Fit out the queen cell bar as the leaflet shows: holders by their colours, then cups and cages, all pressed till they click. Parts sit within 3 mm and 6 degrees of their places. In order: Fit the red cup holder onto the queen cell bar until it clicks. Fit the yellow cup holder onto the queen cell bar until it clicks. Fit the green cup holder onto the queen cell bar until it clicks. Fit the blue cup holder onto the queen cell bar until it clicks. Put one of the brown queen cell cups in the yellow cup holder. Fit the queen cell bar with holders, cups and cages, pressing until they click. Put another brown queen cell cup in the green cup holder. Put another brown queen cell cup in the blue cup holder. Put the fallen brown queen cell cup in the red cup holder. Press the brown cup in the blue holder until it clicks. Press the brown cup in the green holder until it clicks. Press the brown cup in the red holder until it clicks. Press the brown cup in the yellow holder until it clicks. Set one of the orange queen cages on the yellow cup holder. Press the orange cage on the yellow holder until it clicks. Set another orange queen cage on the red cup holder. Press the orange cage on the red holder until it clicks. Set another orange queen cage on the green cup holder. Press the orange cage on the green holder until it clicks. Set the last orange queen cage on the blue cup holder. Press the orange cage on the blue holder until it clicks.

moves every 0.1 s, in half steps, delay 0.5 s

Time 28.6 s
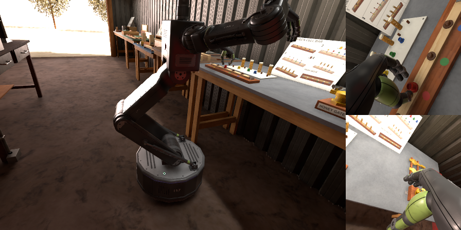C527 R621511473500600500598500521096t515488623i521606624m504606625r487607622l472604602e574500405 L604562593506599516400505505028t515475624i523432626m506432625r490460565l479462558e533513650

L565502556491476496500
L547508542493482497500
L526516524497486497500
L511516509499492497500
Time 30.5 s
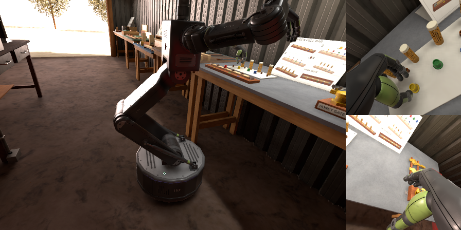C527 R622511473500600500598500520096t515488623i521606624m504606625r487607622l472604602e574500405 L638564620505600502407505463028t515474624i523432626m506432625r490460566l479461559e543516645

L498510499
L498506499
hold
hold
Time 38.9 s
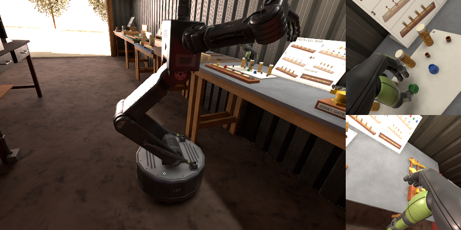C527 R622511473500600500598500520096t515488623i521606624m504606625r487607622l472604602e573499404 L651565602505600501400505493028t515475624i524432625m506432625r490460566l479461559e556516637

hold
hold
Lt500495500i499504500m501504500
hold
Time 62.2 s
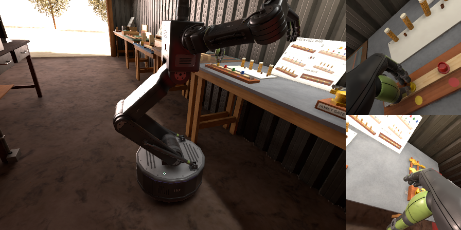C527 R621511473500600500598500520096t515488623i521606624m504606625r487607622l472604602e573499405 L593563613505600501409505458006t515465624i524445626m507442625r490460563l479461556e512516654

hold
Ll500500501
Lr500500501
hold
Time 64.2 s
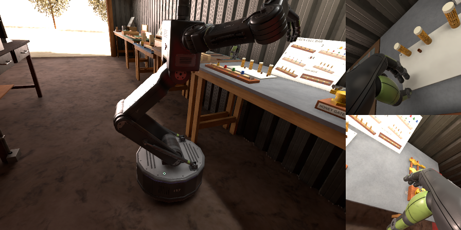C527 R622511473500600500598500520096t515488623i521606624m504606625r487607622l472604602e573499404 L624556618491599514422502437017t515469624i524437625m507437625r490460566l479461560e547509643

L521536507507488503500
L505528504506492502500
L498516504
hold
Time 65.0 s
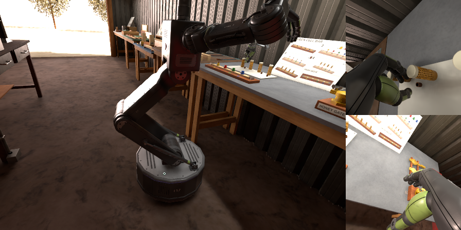C527 R622511473500600500598500520096t515488623i521606624m504606625r487607622l472604602e573499404 L652563624475594523441504420017t515469624i524437625m507437625r490460566l479461560e575512615

L497500501
L497500503
hold
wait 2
L498512499
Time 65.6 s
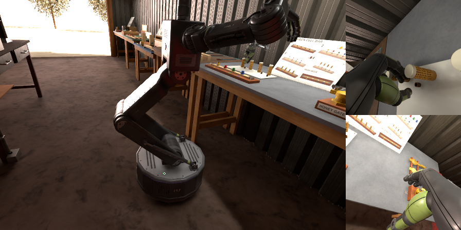C527 R622511473500600500598500520096t515488623i521606624m504606625r487607622l472604602e573499404 L652564624475594524441505419017t515469624i524437625m507437625r490460566l479461560e575513615

L501528498
L501532498
L501526498
L498520499
L497512501
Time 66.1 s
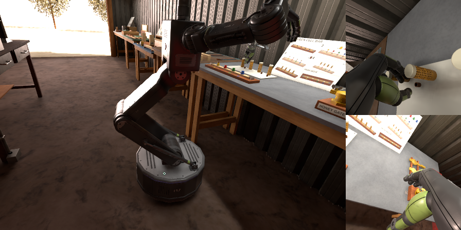C527 R622511473500600500598500520096t515488623i521606624m504606625r487607622l472604602e573499404 L652565624475594524441505419017t515469624i524437625m507437625r490460566l479461560e575513615

L497504501
hold
Lt500495500i500505500m500505500
hold
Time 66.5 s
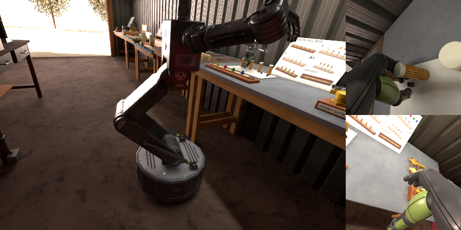C527 R622511473500600500598500520096t515488623i521606624m504606625r487607622l472604602e573499404 L652571624475594524441505419017t515469624i524437625m507437625r490460566l479461560e576516614

Lt500495500i500506500m500505500
L497498501t500496500i500506500m500505500
Lt500498500i500506500m500503500
Lt500501500i500506500m500500499
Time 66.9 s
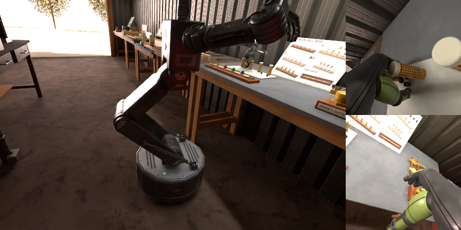C527 R622511473500600500598500520096t515488623i521606624m504606625r487607622l472604602e573499404 L652573624475594524441505419017t515469624i524437625m507437625r490460566l479461560e576517614

Lt500496499i499501499m500502499r500500499l500500499
Lr500500498l500500498
L497496501t500494499m500503500r500500497
L497480501t500496499i500501500l500500498
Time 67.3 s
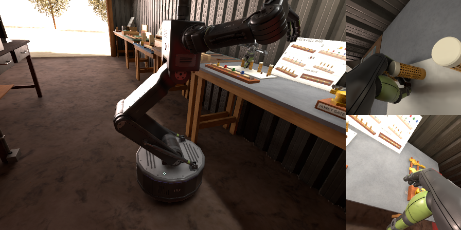C527 R622511473500600500598500520096t515488623i521606624m504606625r487607622l472604602e573499404 L652573624475594524441505419007t515464625i524444626m507442626r490460566l479461560e576517614

L494464499500502500500
L474456484500506500500t500498499m499503499
L448456469500512500500
L429464458500514500500r500499499
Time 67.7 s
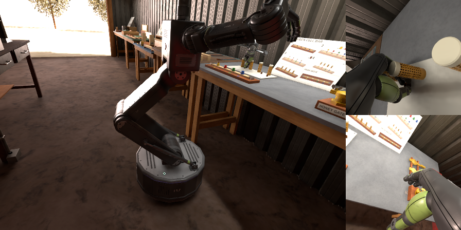C527 R622511473500600500598500520096t515488623i521606624m504606625r487607622l472604602e573499404 L652573624475594524441505419005t515464625i524447625m507443626r490460565l479461559e576517614

L418474452498514499500t500498500
L416480447498514499500
L414482446499514502500
L414484446499514502500e473474523
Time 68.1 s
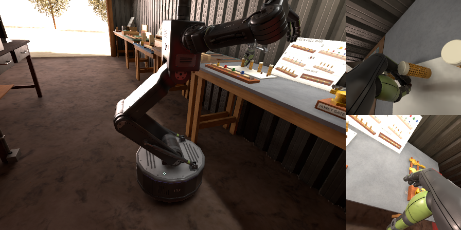C527 R622511473500600500598500520096t515488623i521606624m504606625r487607622l472604602e573499404 L650567622475594525439505421001t515462624i524447625m507444626r490460563l479461557e574513617

L414484446499514502500e477456512
L414484446499514502500e479438504
L417486449499512502500e483432495
L426490455499510502500e487442490
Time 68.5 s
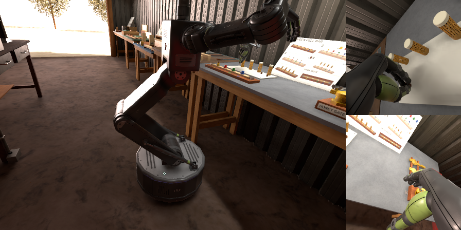C527 R621511473500600500598500520096t515488623i521606624m504606625r487607622l472604602e573499404 L634561612480594527431506428001t515462624i524448625m506444626r490459562l479461557e565509628

L440494463499510502500e492456488
L458500476499506502500e496470489
L475504487499504502500e499482491
L487504494
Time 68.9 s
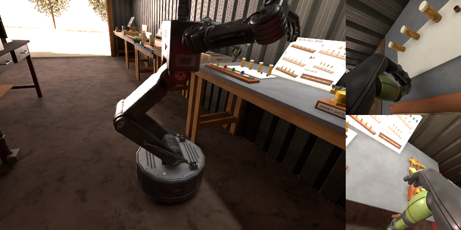C527 R622511473500600500598500520096t515488623i521606624m504606625r487607622l472604602e573499404 L616557600483594530423506436001t515462624i524448625m506444626r490459562l479461557e560500631

hold
hold
hold
L500500496503500512500
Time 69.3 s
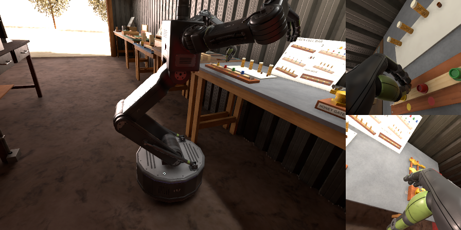C527 R622511473500600500598500520096t515488623i521606624m504606625r487607622l472604602e573499405 L603556592485594531419506442001t515462624i524448625m506444626r490459562l479461557e558490629

L501502492507500525500
L502502490509500530500e528482460
L500502489510500528500e525474456
L501506494506500516500e517486470
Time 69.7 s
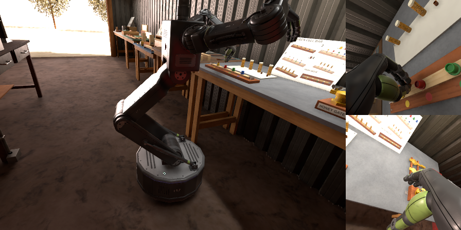C527 R622511473500600500598500520096t515488623i521606624m504606625r487607622l472604602e573499405 L602557592484594531418505443001t515462624i524448625m506444626r490459562l479461557e558489629

L498514499
L497518503
L497518503
L497514501
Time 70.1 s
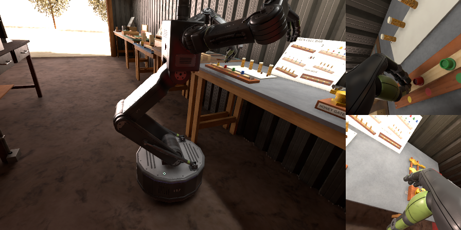C527 R622511473500600500598500520096t515488623i521606624m504606625r487607622l472604602e573499405 L602557590468588536418494442001t515462624i524448625m506444626r490459562l479461557e562487624

L497508501
L497506501
L499506502t499498499m500502499
Lt500499500m500501500
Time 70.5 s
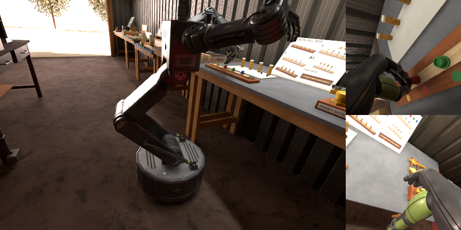C527 R621511473500600500598500520096t515488623i521606624m504606625r487607622l472604602e573499405 L602561589464586537419491442001t515462624i524448625m506444626r490459562l479461557e565486620

Lt501501500i500499500m500499500
Lt501503500i500496500m500496500
Lt501505500i500494500m500494500
Lt501508500i501490500m500493500r500500502l500500501
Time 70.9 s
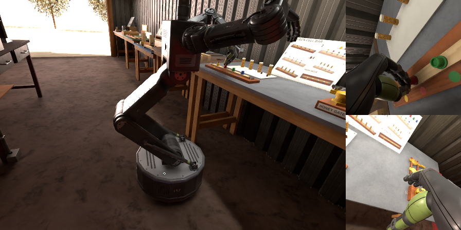C527 R621511473500600500598500520096t515488623i521606624m504606625r487607622l472604602e573499405 L602562589464586537419491442001t514462624i524448625m506444626r490459562l479461557e565488619

L497500503i501488501l500500502
Lt500502500i501488501
Li500489502r500500502l500500502
Lt500499500
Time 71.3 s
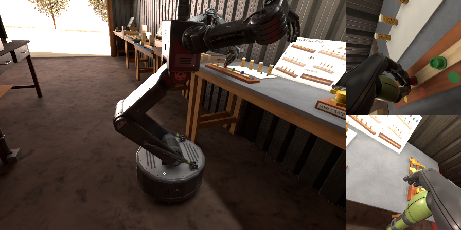C527 R622511473500600500598500520096t515488623i521606624m504606625r487607622l472604602e573499405 L602563589464586537419491442005t514464624i523447625m506442626r490459562l479461557e565488619

Li500501501r500501501
Li500505500
hold
hold
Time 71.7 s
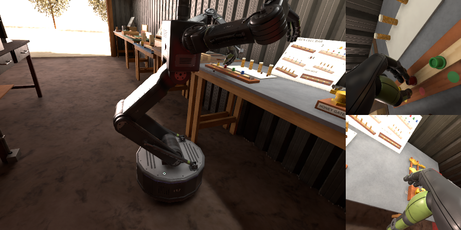C527 R622511473500600500598500520096t515488623i521606624m504606625r487607622l472604602e573499405 L602563589464586537419491442019t515470624i524436625m506436626r490459564l478461559e565488619

Lm501500500
Li500502499
hold
hold
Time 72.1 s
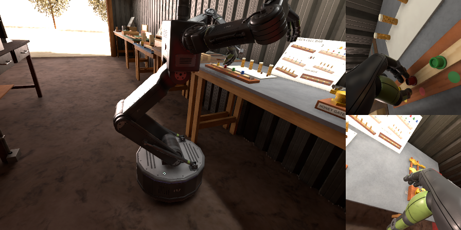C527 R622511473500600500598500520096t515488623i521606624m504606625r487607622l472604602e573499405 L602563589464586537419491442019t515470624i524435626m506436626r490460566l478461560e565488620

hold
hold
hold
Li500499501
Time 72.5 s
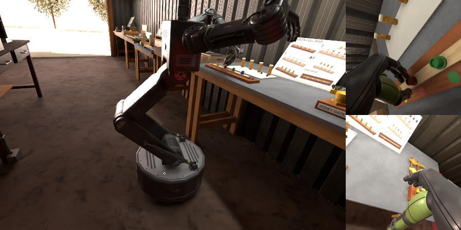C527 R622511473500600500598500520096t515488623i521606624m504606625r487607622l472604602e573499405 L602563589464586537419491442018t515470624i524437625m507436626r490460566l478461560e565488620

hold
hold
hold
hold
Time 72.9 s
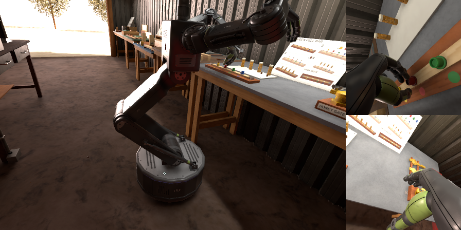C527 R622511473500600500598500520096t515488623i521606624m504606625r487607622l472604602e573499405 L602563589464586537419491442018t515470624i524437625m507436626r490460566l478461560e565488620

hold
Li500500499
hold
hold
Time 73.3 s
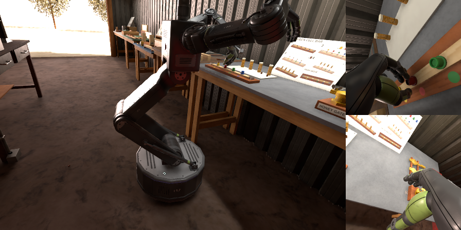C527 R622511473500600500598500520096t515488623i521606624m504606625r487607622l472604602e573499405 L602563589464586537419491442018t515470624i524437626m507436626r490460566l478461560e565488619

hold
L497480501i500500501
L497460501498500499500
L497450501490506493500
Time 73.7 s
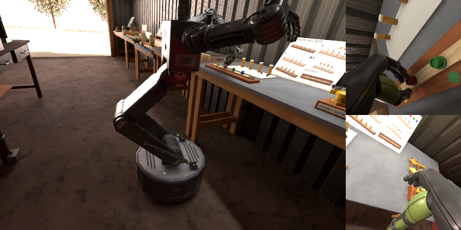C527 R622511473500600500598500520096t515488623i521606624m504606625r487607622l472604602e573499405 L602563589464586537419491442018t515470624i524437625m507436626r490460566l478461560e565488619

L500448500480512485500
L504448500476514481500
L510450498476514481500
L515452496476514481500
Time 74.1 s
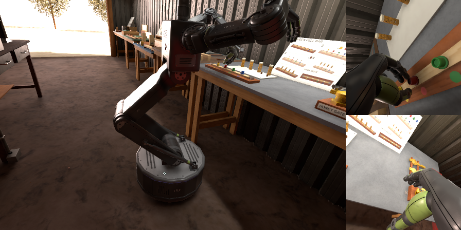C527 R622511473500600500598500520096t515488623i521606624m504606625r487607622l472604602e573499405 L602560589464586537419491442018t515470624i524437625m507436626r490460566l478461560e565487620

L518452495476514481500
L518454493474514480500
L520458493476514481500
L517464496478512484500
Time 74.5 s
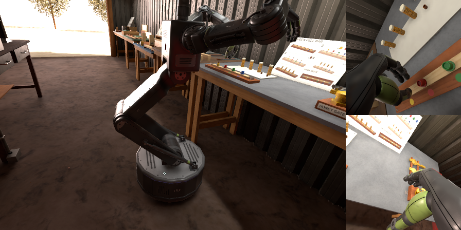C527 R621511473500600500598500520096t515488623i521606624m504606625r487607622l472604602e573499405 L603550589477594526413492451018t515470624i524437626m507436626r490460566l478461560e556484627

L512472497483510488500
L505484498
L501494498497500497500
hold
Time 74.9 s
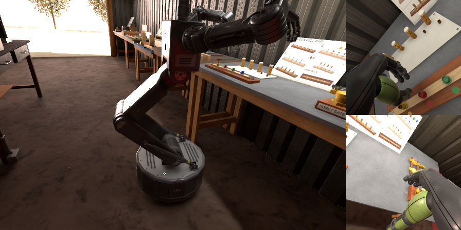C527 R622511473500600500598500520096t515488623i521606624m504606625r487607622l472604602e573499405 L608540586493599510408497461018t515470624i524437626m507436626r490460566l478461560e547485635

L497498501500500500500
hold
L497498501
L500498500
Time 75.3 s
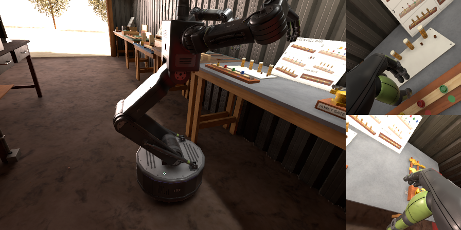C527 R622511473500600500598500520096t515488623i521606624m504606625r487607622l472604602e573499405 L611535585500600500406500467018t515470624i524437626m507436626r490460566l478461560e542487639

L509496499e505492493
L524498500501498498500e514490487
L551510498503490497500
L576526496508484497500
L589534495510480498500
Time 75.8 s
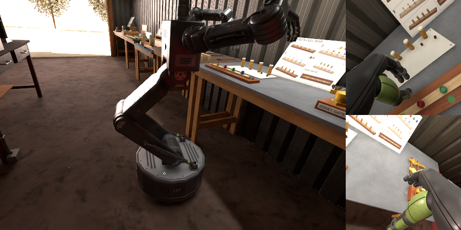C527 R622511473500600500598500520096t515488623i521606624m504606625r487607622l472604602e573499405 L611535585500600500406500467018t515470624i524437626m507436626r490460566l478461560e542487639

L592534494509480495500
L591534496509480493500
L591534496509480493500
L591536496509480493500
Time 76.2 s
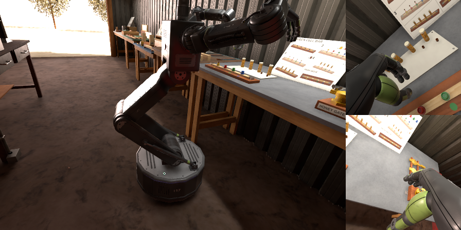C527 R621511473500600500598500520096t515488623i521606624m504606625r487607622l472604602e573499405 L618536585501600501407501464018t515470624i524437626m507436626r490460566l478461560e546486636

L590538498509480493500
L590538498509480495500
L584540497509480495500
L562546498509482495500
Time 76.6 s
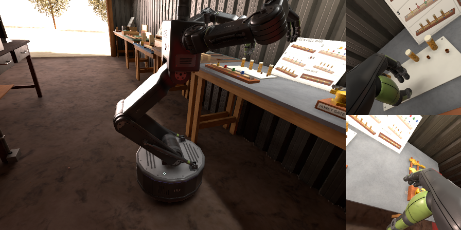C527 R622511473500600500598500520096t515488623i521606624m504606625r487607622l472604602e573499405 L638544584502600509413506451018t515470624i524437626m507436626r490460566l478461560e562488624

L536548498507484494500
L513540501504490495500
L501528503503494497500
L497514503
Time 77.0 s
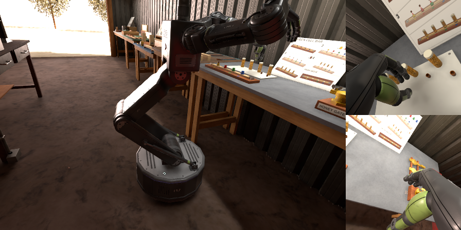C527 R622511473500600500598500520096t515488623i521606624m504606625r487607622l472604602e573499405 L658552583503599516422512439018t515470624i524437626m507436626r490460566l478461560e576495607

hold
hold
hold
L501510498
